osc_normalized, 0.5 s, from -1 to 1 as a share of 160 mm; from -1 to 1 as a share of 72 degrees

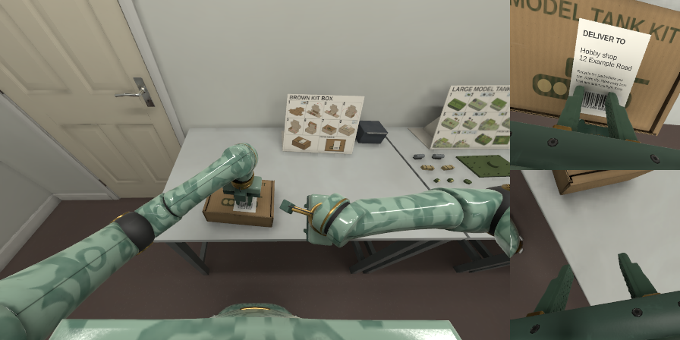R 360 -157 927, 44 -4 -90, 89 -9 44, 60. L 439 39 892, 3 1 -100, -11 -99 -1, 29. Base. Head 0 49. Camera 135 0 1400, 66 0 -75, 0 -100 0

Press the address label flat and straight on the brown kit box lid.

[0.000, 0.000, 0.000, 0.000, 0.000, 0.000, -0.10, -0.110, 0.016, -0.048, 0.000, 0.000, 0.000, 0.47, 0.000, 0.000, 0.000, 0.000, 0.000]
